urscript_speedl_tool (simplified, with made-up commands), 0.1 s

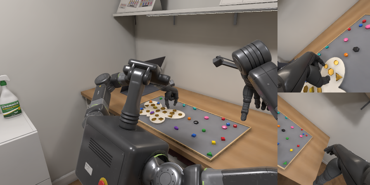R 352 317 598, 0 100 0, 77 0 63, 96, tips 15 -12 123, 21 106 124, 4 106 125, -13 107 122, -28 104 102. L 156 486 1041, 0 100 0, -80 0 -61, 22, tips 15 -21 125, 15 -73 126, 7 -44 74, -10 -41 66, -21 -39 60. Base. Camera 561, -2 36 93, 100 6 0

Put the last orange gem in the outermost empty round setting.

right: speedl(in_tool([0.000, 0.000, 0.000, 0.00, 0.00, 0.00]), a=5)
right: rq_move(0)
right: set_thumb([0.000, 0.000, 0.000])
right: set_index([0.000, 0.000, 0.000])
right: set_middle([0.000, 0.000, 0.000])
right: set_ring([0.000, 0.000, 0.000])
right: set_little([0.000, 0.000, 0.000])
left: speedl(in_tool([0.230, -0.089, 0.020, 0.02, -0.02, 0.20]), a=5)
left: rq_move(196)
left: set_thumb([0.000, 0.000, 0.000])
left: set_index([0.000, 0.000, 0.000])
left: set_middle([0.000, 0.000, 0.000])
left: set_ring([0.000, 0.000, 0.000])
left: set_little([0.000, 0.000, 0.000])
set_base([0.000, 0.000, 0.00])
